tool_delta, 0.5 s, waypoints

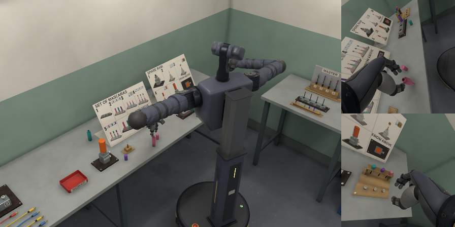R 392 1321 2240, 0 100 0, -45 0 89, 31, tips 15 24 124, 23 70 125, 6 69 125, -10 40 66, -21 39 60. L -106 1382 1686, 0 100 0, -26 0 -97, 33, tips 15 -23 124, 24 -71 125, 6 -70 125, -10 -41 66, -22 -39 60. Base. Camera 1494, 0 59 81, 100 0 0

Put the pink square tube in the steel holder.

R500500500500500500501t500501500i501500500m500499500r500500500l500500500 L500501551500500501501t500501500i500500500m500500500r500500500l500500500 B500500500
